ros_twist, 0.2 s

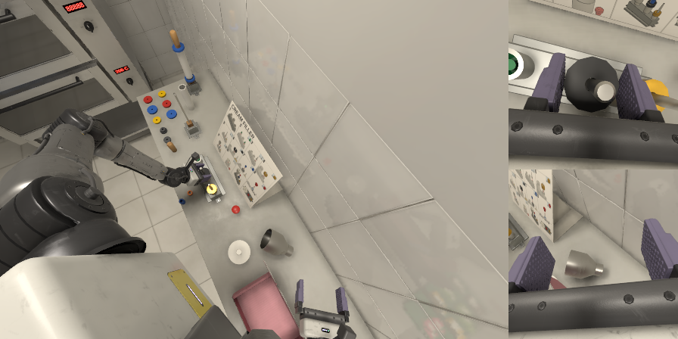R 250 -155 394, 77 54 -35, 57 -82 0, 94. L 268 438 126, 67 -13 -73, -19 -98 0, 55. Base. Head 45 69. Camera 199 40 1010, 26 26 -93, 71 -71 0

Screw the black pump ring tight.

right_twist: {linear: {x: 0.000, y: 0.000, z: 0.000}, angular: {x: 0.00, y: 0.00, z: 0.00}}
right_gripper: {position: 0.094}
left_twist: {linear: {x: -0.004, y: -0.007, z: 0.000}, angular: {x: 0.02, y: 0.01, z: -1.28}}
left_gripper: {position: 0.049}
cmd_vel: {linear: {x: 0.000, y: 0.000}, angular: {z: 0.00}}
head: {pan: 0.00, tilt: 0.00}
